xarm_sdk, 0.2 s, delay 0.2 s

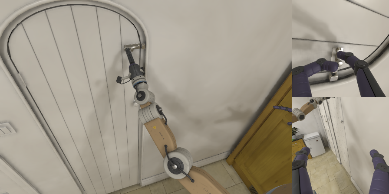R 395 -289 1370, 41 91 -10, 88 -42 -21, 126, tips 0 -74 146, 0 74 147. L 741 477 1679, 93 4 36, -35 24 90, 0, tips 0 0 146, 0 -11 108. Camera 39 647 2100, 67 -26 -70, -32 -95 4
right.set_servo_cartesian([395.5, -289.2, 1369.8, -116.2, -76.4, 1.4])
right.set_gripper_position(850)
right.move_thumb(0.0, -74.4, 146.1)
right.move_index(0.0, 73.6, 146.7)
left.set_servo_cartesian([740.6, 477.0, 1679.4, 68.5, 13.8, 87.1])
left.set_gripper_position(0)
left.move_thumb(0.0, 0.2, 146.2)
left.move_index(0.0, -11.4, 108.0)

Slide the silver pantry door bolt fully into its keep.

right.set_servo_cartesian([395.7, -289.3, 1369.7, -116.3, -76.5, 1.4])
left.set_servo_cartesian([740.7, 468.3, 1679.1, 68.5, 13.8, 87.1])
left.move_thumb(0.0, -0.4, 146.5)
left.move_index(0.0, -11.3, 107.8)
